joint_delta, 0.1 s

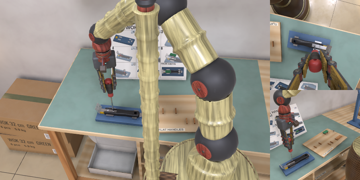R joints -51 12 26 92 0 49 37, 388 436 209, 0 0 -100, -23 97 0, 31. Torso joints 145. Camera -504 127 1080, 70 15 -70, 15 -99 -6

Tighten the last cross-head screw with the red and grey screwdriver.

R502499503502506495774469
